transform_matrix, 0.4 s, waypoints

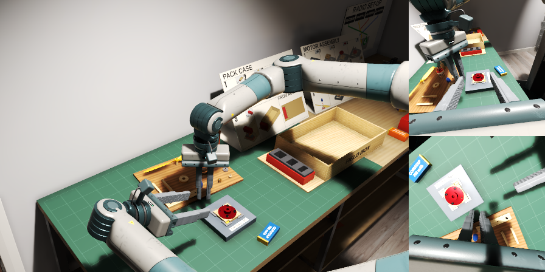R 622 -130 66, -1 0 -100, 95 32 -1, 15. L 610 -9 137, -49 -79 -37, -85 53 0, 70. Base. Camera 392 681 835, 23 -80 -56, -95 -31 5
right matrix: -0.325 0.946 -0.014 0.622 0.946 0.325 0.000 -0.130 0.005 -0.013 -1.000 0.066; gripper: 0.015
left matrix: -0.192 -0.851 -0.490 0.610 -0.318 0.526 -0.789 -0.009 0.928 0.004 -0.372 0.137; gripper: 0.070
base: 0.000 0.000 0.000

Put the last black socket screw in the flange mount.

right matrix: -0.458 0.889 -0.006 0.717 0.889 0.458 0.003 -0.113 0.005 -0.004 -1.000 0.061
left matrix: -0.192 -0.850 -0.490 0.610 -0.318 0.526 -0.789 -0.009 0.928 0.004 -0.371 0.137
